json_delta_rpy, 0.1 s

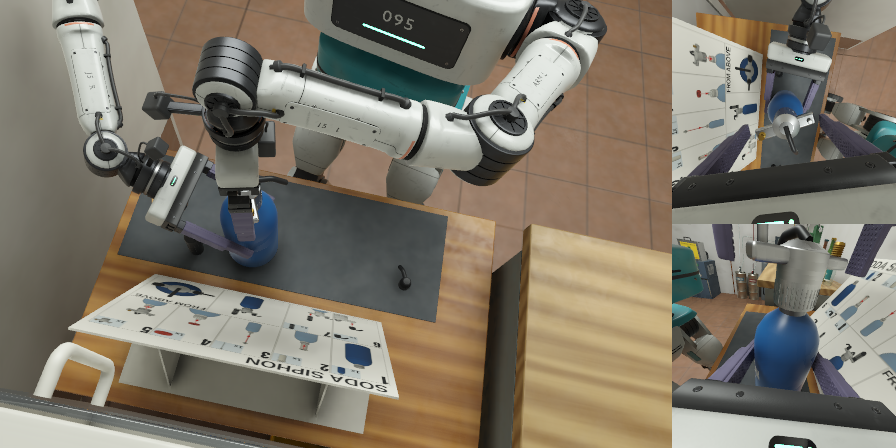R 433 -105 105, -8 92 -37, 100 9 0, 92. L 437 -112 244, 0 0 -100, -90 -44 0, 128. Base. Camera 719 73 931, -38 -6 -92, -37 92 10

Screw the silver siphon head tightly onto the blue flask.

{"right": {"grip": 0.68}, "left": {"position": {"x": -0.1, "y": -0.1, "z": 0.9}, "rotation": {"roll": 0.0, "pitch": 0.0, "yaw": 2.2}}}
